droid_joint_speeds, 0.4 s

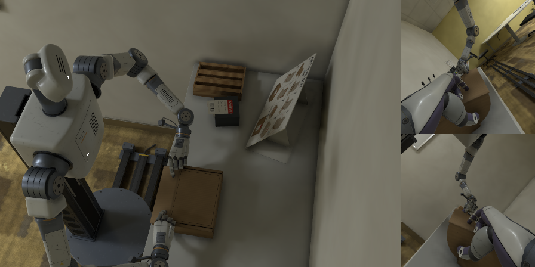R joints 10 37 -38 80 127 -69 -116, 372 -105 59, 0 70 -71, -14 70 70, 39, tips 15 10 124, 16 83 125, 6 45 70, -10 41 63, -21 40 57. L joints 9 48 -44 96 119 -51 -103, 365 121 66, 8 -52 -85, 7 86 -51, 39, tips 15 -9 124, 15 -83 126, 7 -43 75, -10 -40 66, -21 -39 60. Torso joints 770. Camera 687 -719 1793, -13 51 -85, 98 20 -3

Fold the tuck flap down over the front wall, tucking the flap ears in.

[-0.04, 0.18, -0.05, 0.38, -0.24, 0.36, 0.31, 0.76, 0.000, 0.003, 0.001, 0.000, 0.005, 0.000, 0.000, 0.000, 0.002, 0.000, 0.000, 0.000, 0.000, 0.000, 0.000, -0.01, 0.01, 0.00, 0.03, -0.02, 0.03, 0.02, 0.63, 0.000, 0.000, 0.000, 0.000, 0.000, 0.000, 0.001, 0.000, -0.003, 0.000, 0.000, 0.000, 0.000, 0.000, 0.000, 0.000]
